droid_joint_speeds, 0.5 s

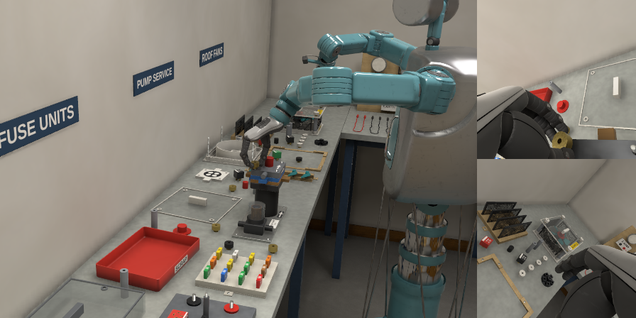R joints 110 62 -98 123 70 -115 129, 427 -361 270, 0 0 -100, 26 -97 0, 96, tips 15 -12 123, 24 105 124, 6 106 125. L joints 105 43 -111 113 55 -86 114, 514 242 177, 0 -1 -100, -78 -63 0, 17, tips 15 -31 124, 24 -63 125, 6 -63 125. Torso joints 325. Base. Camera 166 1733 699, 25 -92 -32, -96 -27 4

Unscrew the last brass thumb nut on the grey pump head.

[-0.01, 0.00, -0.01, 0.00, 0.00, 0.00, 0.01, 0.00, 0.000, 0.000, 0.000, 0.000, 0.000, 0.000, 0.000, 0.000, 0.000, 0.01, -0.60, -0.14, -1.00, 1.05, -0.52, 1.36, 0.98, -0.002, 0.007, 0.002, 0.000, -0.003, 0.001, 0.000, -0.002, 0.000, 0.004, 0.000, 0.000, 0.000]
